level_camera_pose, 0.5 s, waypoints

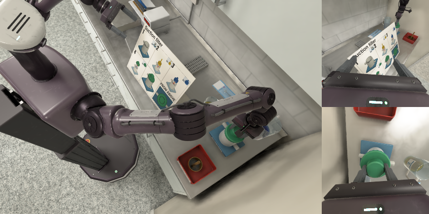R 388 765 237, 0 100 0, -68 0 74, 50. L -127 588 693, 80 54 -28, -35 4 -93, 110. Base. Camera 900, 4 91 42, 100 -4 0
R597691309500600500432500574050 L468647423580554472465504407110 B500500500

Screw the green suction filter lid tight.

R597691309500600500434500575069 L468647423580554472465505407110
